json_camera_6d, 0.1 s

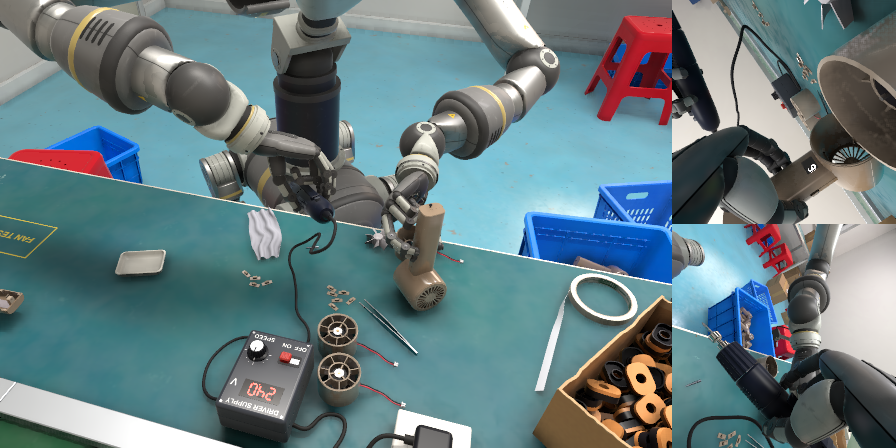R -42 -35 697, 25 90 35, 87 -37 33, 12, tips 13 24 106, 19 63 106, 5 33 54, -13 58 102, -23 57 92. L 121 32 683, 40 73 -55, 91 -25 33, 26, tips 13 -18 105, 20 -57 106, 6 -57 105, -8 -36 47, -18 -35 43. Camera 1316, 2 -76 -65
{"right": {"position": [-0.042, -0.035, 0.697], "rotation": [-0.428, -0.221, 0.876, 0.868, -0.370, 0.330], "gripper": 0.012, "thumb": [0.013, 0.024, 0.106], "index": [0.019, 0.063, 0.106], "middle": [0.005, 0.033, 0.054], "ring": [-0.013, 0.058, 0.102], "little": [-0.023, 0.057, 0.092]}, "left": {"position": [0.121, 0.032, 0.683], "rotation": [-0.107, 0.637, 0.764, 0.910, -0.247, 0.333], "gripper": 0.026, "thumb": [0.013, -0.018, 0.105], "index": [0.020, -0.057, 0.106], "middle": [0.006, -0.057, 0.105], "ring": [-0.008, -0.036, 0.047], "little": [-0.018, -0.035, 0.043]}}

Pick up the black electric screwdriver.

{"right": {"position": [-0.035, -0.048, 0.670], "rotation": [-0.439, -0.064, 0.896, 0.824, -0.425, 0.373], "gripper": 0.000, "thumb": [0.010, 0.054, 0.093], "index": [0.018, 0.049, 0.103], "middle": [0.005, 0.034, 0.054], "ring": [-0.011, 0.047, 0.098], "little": [-0.023, 0.056, 0.092]}, "left": {"position": [0.121, 0.033, 0.683], "rotation": [-0.107, 0.637, 0.764, 0.910, -0.247, 0.333], "gripper": 0.012, "thumb": [0.016, -0.047, 0.096], "index": [0.018, -0.041, 0.100], "middle": [0.005, -0.045, 0.101], "ring": [-0.009, -0.035, 0.047], "little": [-0.018, -0.035, 0.043]}}
